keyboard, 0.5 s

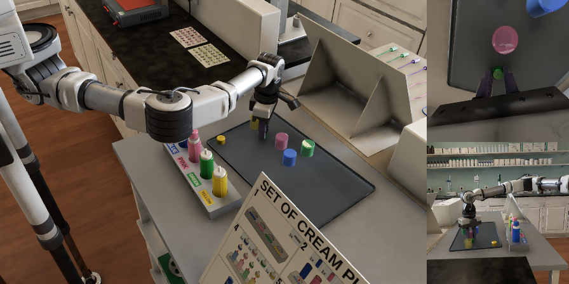R 129 768 890, -1 100 0, -36 0 -93, 25. Base. Camera 1654, -2 67 74, 100 3 0

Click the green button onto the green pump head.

> r17 s1 x11
